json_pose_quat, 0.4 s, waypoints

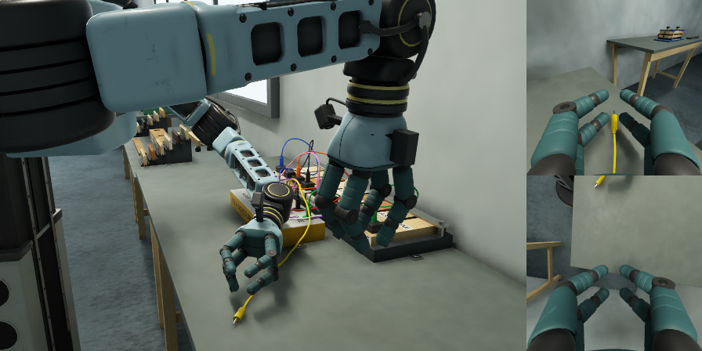R 437 -366 227, -4 8 -100, 91 42 0, 14, tips 19 -15 131, 19 15 131, -19 15 131, -19 -15 131. L 311 -156 64, -36 -90 -26, -93 38 0, 14, tips 19 15 131, 19 -15 131, -19 -15 131, -19 15 131. Base. Camera 289 -811 419, 9 96 -27, 100 -9 -2
{"right": {"position": [0.437, -0.366, 0.227], "rotation": [0.037, -0.537, -0.843, -0.024], "gripper": 0.014, "thumb": [0.019, -0.015, 0.131], "index": [0.019, 0.015, 0.131], "middle": [-0.019, 0.015, 0.131], "ring": [-0.019, -0.015, 0.131]}, "left": {"position": [0.311, -0.156, 0.064], "rotation": [0.505, 0.443, -0.658, 0.340], "gripper": 0.014, "thumb": [0.019, 0.015, 0.131], "index": [0.019, -0.015, 0.131], "middle": [-0.019, -0.015, 0.131], "ring": [-0.019, 0.015, 0.131]}, "base": [0.000, 0.000, 0.000]}

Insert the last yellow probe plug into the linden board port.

{"right": {"rotation": [0.036, -0.537, -0.843, -0.024], "thumb": [0.019, -0.015, 0.132]}, "left": {"position": [0.311, -0.156, 0.060], "rotation": [0.504, 0.443, -0.659, 0.340], "gripper": 0.013, "thumb": [0.019, 0.015, 0.132], "middle": [-0.019, -0.016, 0.131]}}
